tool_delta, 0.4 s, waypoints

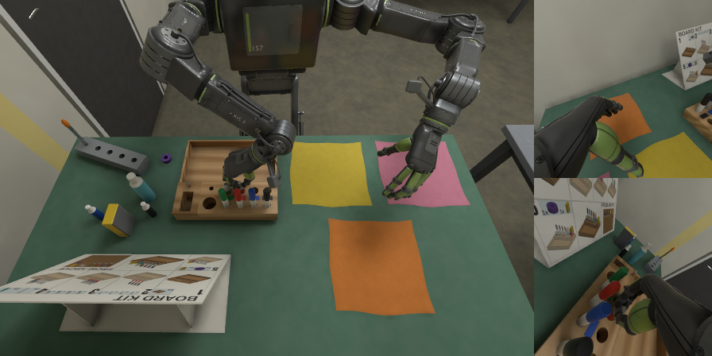R -95 663 377, -6 100 2, -100 -6 -5, 6, tips 15 35 124, 24 53 125, 6 57 125, -10 43 56, -22 42 51. L 278 557 346, -46 89 3, 8 0 100, 96, tips 15 12 123, 21 -106 124, 4 -106 125, -13 -107 122, -28 -104 102. Base. Camera 760, -2 86 51, 100 2 0

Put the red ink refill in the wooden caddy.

R500499504500500500494t499507498i499498499m500494497r500499501l501500500 L500500500500500500500 B500500500
